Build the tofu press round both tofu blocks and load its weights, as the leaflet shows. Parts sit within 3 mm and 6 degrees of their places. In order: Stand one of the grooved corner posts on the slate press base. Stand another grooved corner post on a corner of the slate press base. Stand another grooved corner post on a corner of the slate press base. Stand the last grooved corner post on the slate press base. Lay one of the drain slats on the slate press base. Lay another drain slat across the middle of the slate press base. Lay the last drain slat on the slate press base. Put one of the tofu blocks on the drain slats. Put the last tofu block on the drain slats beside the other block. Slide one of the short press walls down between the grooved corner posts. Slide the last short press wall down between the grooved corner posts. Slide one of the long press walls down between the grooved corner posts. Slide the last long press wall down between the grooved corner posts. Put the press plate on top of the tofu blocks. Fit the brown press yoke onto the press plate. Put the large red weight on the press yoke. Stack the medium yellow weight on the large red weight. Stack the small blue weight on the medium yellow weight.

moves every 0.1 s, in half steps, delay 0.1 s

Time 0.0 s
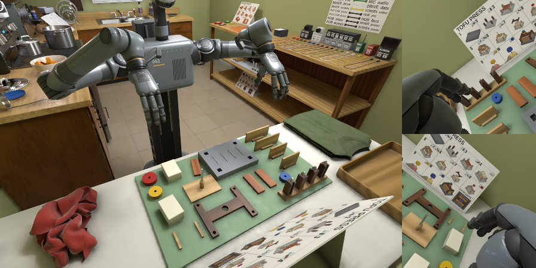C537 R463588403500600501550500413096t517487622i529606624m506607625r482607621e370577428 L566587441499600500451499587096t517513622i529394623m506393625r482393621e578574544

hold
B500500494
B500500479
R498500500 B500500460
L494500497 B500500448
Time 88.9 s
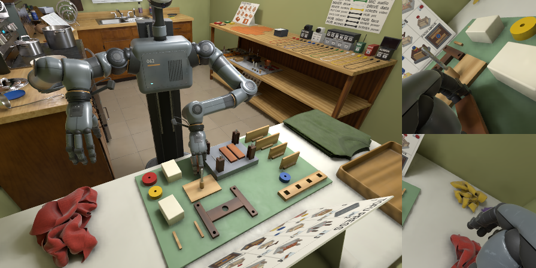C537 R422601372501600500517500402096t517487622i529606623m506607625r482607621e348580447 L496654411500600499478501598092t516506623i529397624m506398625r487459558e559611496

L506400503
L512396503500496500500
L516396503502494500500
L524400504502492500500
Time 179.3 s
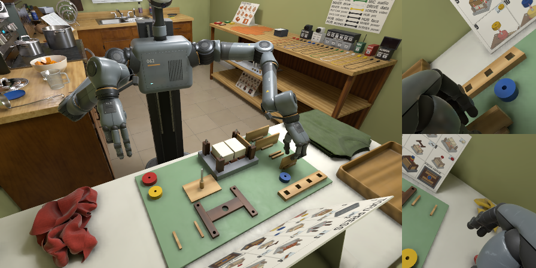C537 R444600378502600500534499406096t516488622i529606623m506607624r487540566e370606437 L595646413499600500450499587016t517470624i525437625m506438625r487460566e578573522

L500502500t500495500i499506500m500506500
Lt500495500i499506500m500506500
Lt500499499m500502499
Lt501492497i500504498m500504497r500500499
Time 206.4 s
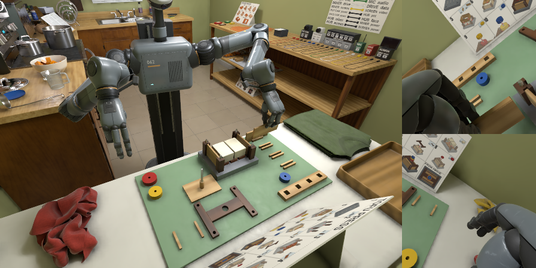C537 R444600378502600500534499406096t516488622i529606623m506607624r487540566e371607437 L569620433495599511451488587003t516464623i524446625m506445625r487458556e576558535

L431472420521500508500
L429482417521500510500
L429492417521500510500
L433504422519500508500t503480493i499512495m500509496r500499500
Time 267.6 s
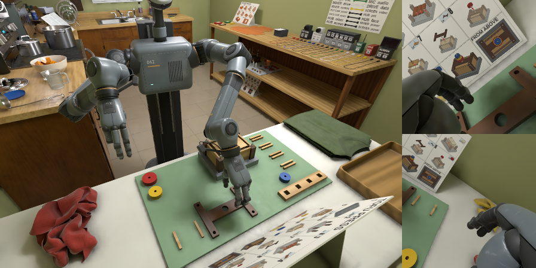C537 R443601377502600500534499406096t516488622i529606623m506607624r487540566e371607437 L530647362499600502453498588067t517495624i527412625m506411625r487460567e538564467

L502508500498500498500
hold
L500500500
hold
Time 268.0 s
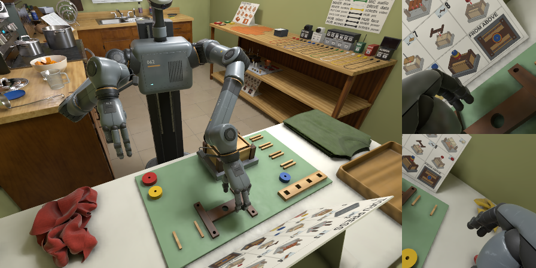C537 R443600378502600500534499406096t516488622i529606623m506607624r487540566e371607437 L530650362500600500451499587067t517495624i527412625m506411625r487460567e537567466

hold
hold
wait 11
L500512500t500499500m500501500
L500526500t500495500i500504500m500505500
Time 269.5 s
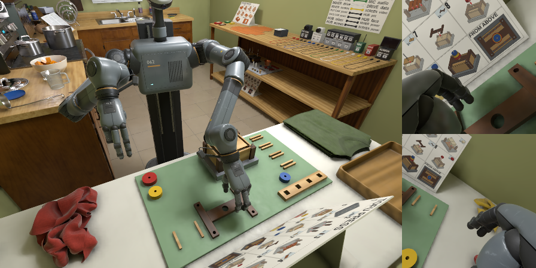C537 R443601378502600500534499406096t516488622i529606623m506607624r487540566e371607437 L530650361500600500451500587067t517495624i527412625m506411625r487460567e537567466

L500532500
L502530500i500504500m500505500
L500524500t500496500i500504500m500505500
L500520500i500505500m500505500
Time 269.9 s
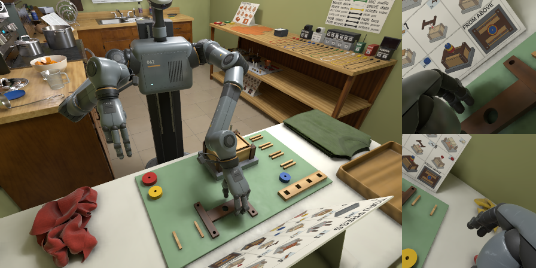C537 R444601377502600500534499406096t516488622i529606623m506607624r487540566e371607437 L530657361500600501452499587056t517490624i527417625m506418625r487460567e536572465

L500512500t500496500m500505500
L500506500t500497500i500505500m500505500
Lt500496500i500505500m500505500
Li499505500m500505500
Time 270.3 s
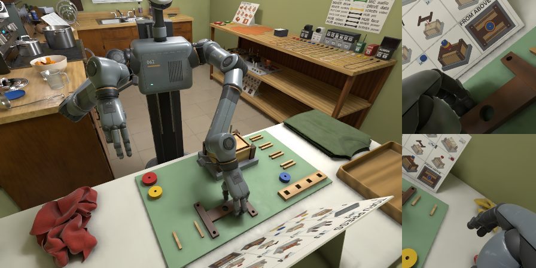C537 R443600378502600500534499406096t516488622i529606623m506607624r487540566e371607437 L530659361500600500452499587048t517488624i526423625m506424625r487460567e536573465

L502504500t500496500i499506500m500505500
Lt500495500i499506500m500501500
Lt500495500i499506500m500499500
Lt500495500i499507500
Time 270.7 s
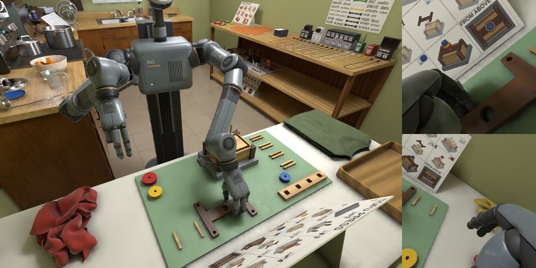C537 R443600378502600500534499406096t516488622i529606623m506607624r487540566e371607437 L530659361500600500452500587043t517486624i526427625m506427625r487460567e536573465

Lt500494500i500502500
Lt500494499
Lt501493499i499507498m500504499
Lt502482496i499513497m500509497r500500498
Lt503473493i498519495m500514496r500500497
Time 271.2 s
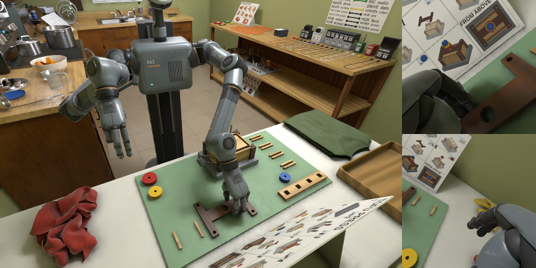C537 R443600378502600500534499406096t516488622i529606623m506607624r487540566e371607437 L530659361500600500451500587037t516481624i526428625m506427624r487460567e536573465

Lt503469491i498520495m500513496
Lt503469491i498521494m500513496r500500497
Lr500500497
hold
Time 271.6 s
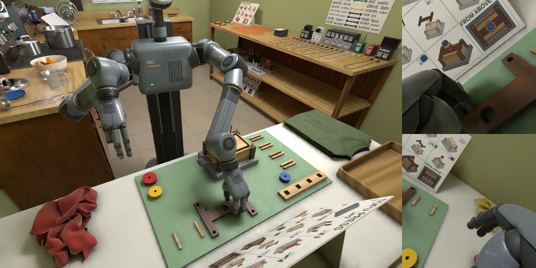C537 R443600378502600500534499406096t516488622i529606623m506607624r487540566e371607437 L530659361500600500451500587034t516480623i526430625m506429624r487460563e536573465

Lr500500497
hold
hold
Lr500499498
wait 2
Lr500499498
hold
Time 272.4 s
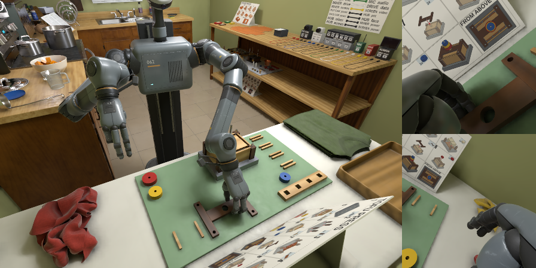C537 R443600378502600500534499406096t516488622i529606623m506607624r487540566e371607437 L530659361500600500451500587034t516480623i526430625m506429624r487458557e536573465

hold
L500484502e498484498
L500460504
L499426508
L500406518
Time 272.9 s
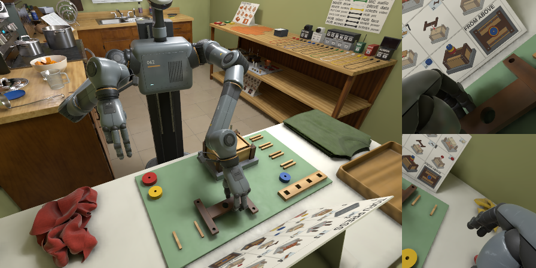C537 R444601377502600500534499406096t516488622i529606623m506607624r487540566e371607437 L530651362500600500451500587034t515480623i526430625m506429624r486458556e538567466

L503394532e531420533
L506398547e536416545
L507404561500500502500t505468490r500499500e543422558
L508412573e546430568
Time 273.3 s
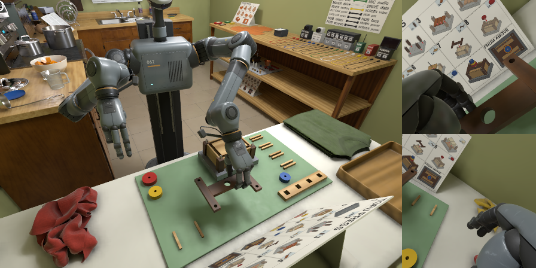C537 R443600377502600500534499406096t516488622i529606623m506607624r487540566e371607437 L531632369500600500451500587034t515480623i526430625m506429624r486458556e543554473

L511422583e547438577
L512430589500500502500e547448583
L512438593e546458588
L511446599502500502500e544468594
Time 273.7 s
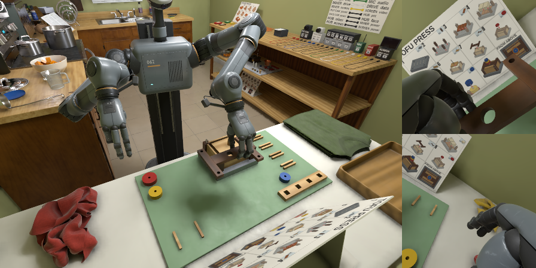C537 R444600378502600500534499406096t516488622i529606623m506607624r487540566e371607437 L534613390499600498451501587034t516480623i526430625m506429624r486457556e557538494

L513456604502500504500e541480600
L513466606e541494604
L513478606500500502500e537506602
L511490597e532516595
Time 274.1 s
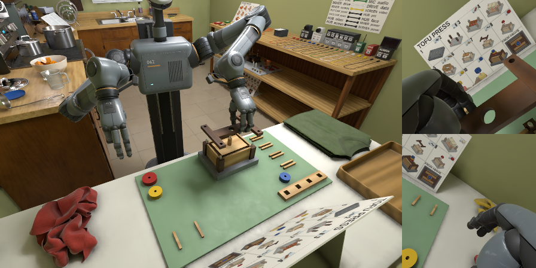C537 R444600378502600500534499406096t516488622i529606623m506607624r487540566e371607437 L537606413497600497451501587034t516480623i526430625m506429624r486457556e566536517

L508506571e522520568
L506520543e513516537
L503516516
L500506504502500502500
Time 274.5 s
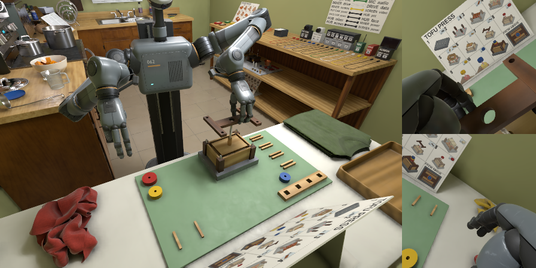C537 R444600378502600500534499406096t516488622i529606623m506607624r487540566e371607437 L538608424497600497451501587034t516480623i526430625m506429624r486457556e569540526

Lt506469490
hold
hold
hold
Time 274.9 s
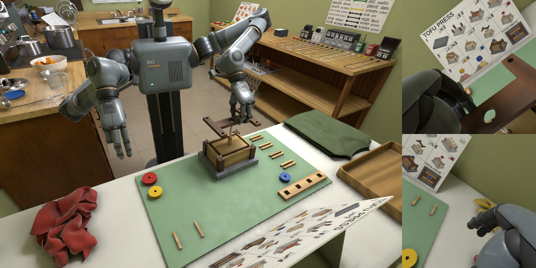C537 R443600378502600500534499406096t516488622i529606623m506607624r487540566e371607437 L538608424496600498451500587034t517480623i526430625m506430624r486457556e569540527

hold
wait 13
Lt503469491
hold
hold
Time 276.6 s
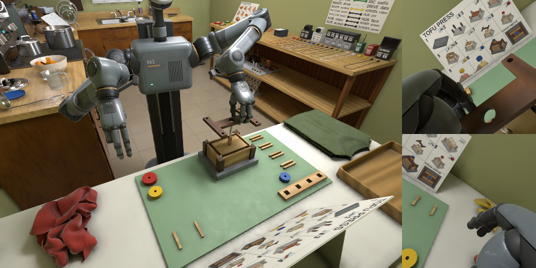C537 R444601378502600500534499406096t516488622i529606623m506607624r487540566e371607437 L538608424496600498451500587034t517480623i526430625m506430624r486457556e569540527

hold
hold
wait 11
L500504500500500498500
L498510498
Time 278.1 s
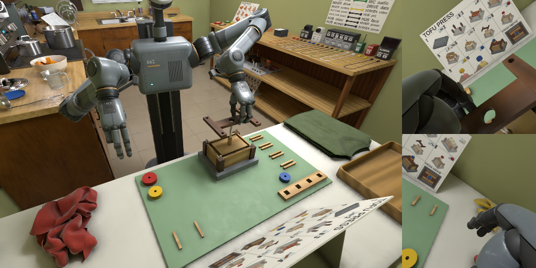C537 R444600378502600500534499406096t516488622i529606623m506607624r487540566e371607437 L538608424497600498451500587034t516480623i526430625m506430624r486457556e569540526

L498520500500500498500
L500530500
L500546500
L500556500
